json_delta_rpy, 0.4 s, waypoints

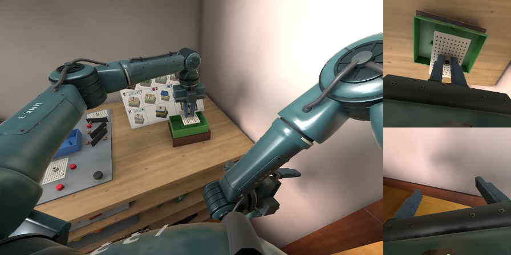R 352 -170 93, 48 -82 -33, 38 -15 91, 110. L 578 159 127, -1 0 -100, 52 -85 -1, 16. Base. Camera 110 22 488, 72 19 -67, 26 -97 0

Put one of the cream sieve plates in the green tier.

{"right": {"position": {"x": 0.0, "y": -0.1, "z": 0.0}}, "left": {"position": {"x": 22.7, "y": -29.4, "z": -9.9}, "rotation": {"roll": -0.1, "pitch": -0.4, "yaw": -0.6}, "grip": 0.09}, "base": {"forward": -0.1, "left": 0.0, "turn_left": 0.0}}
